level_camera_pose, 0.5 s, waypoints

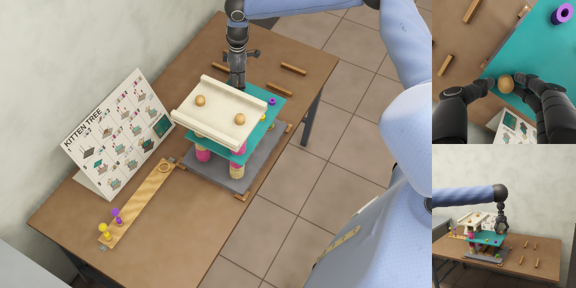R 62 1284 1157, 0 100 -1, 8 -1 -100, 37, tips 0 -31 176, 15 29 178, -15 29 178. Base. Camera 1501, -1 83 56, 100 1 0
R515821539500600499508499400037t500500500i500500500m500500500 B500500500

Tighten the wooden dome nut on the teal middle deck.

R515821539501600499587499452037i500500499
